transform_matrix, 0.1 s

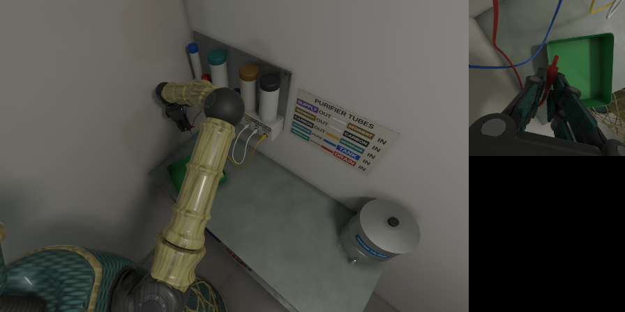R 845 -177 286, -1 -13 -99, -100 -4 1, 13. Base. Camera 18 -454 1174, 57 3 -82, -5 -100 -7
matrix: 0.043 -0.999 -0.007 0.845 -0.991 -0.041 -0.128 -0.177 0.128 0.012 -0.992 0.286; gripper: 0.013
base: 0.000 0.000 0.000

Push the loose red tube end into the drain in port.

matrix: 0.196 -0.980 0.020 0.861 -0.968 -0.197 -0.158 -0.182 0.158 0.012 -0.987 0.303; gripper: 0.000
base: 0.000 0.000 0.001
